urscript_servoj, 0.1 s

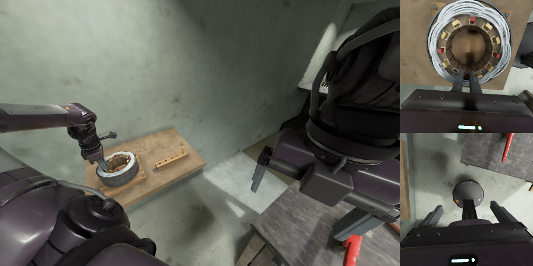R joints 163 15 -108 111 -62 66 -168, 307 5 377, 0 0 -100, 0 -100 0, 110. L joints 30 125 -68 92 -57 29 54, 189 681 107, 0 0 -100, -32 -95 0, 13. Torso joints 691. Base. Camera 123 59 600, 65 50 -57, 61 -79 0
servoj([2.8521, 0.2692, -1.8848, 1.9394, -1.0750, 1.1603, -2.9334]) # right
rq_move(0) # right
servoj([0.5320, 2.1812, -1.1820, 1.6016, -0.9910, 0.4984, 0.9366]) # left
rq_move(225) # left
set_torso([0.691])
set_base([0.000, 0.000, 0.0000])

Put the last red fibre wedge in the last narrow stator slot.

servoj([2.8499, 0.2658, -1.8844, 1.9372, -1.0742, 1.1592, -2.9320]) # right
servoj([0.5287, 2.1841, -1.1770, 1.6022, -0.9966, 0.5015, 0.9353]) # left
rq_move(206) # left
set_base([0.000, 0.000, 0.0001])
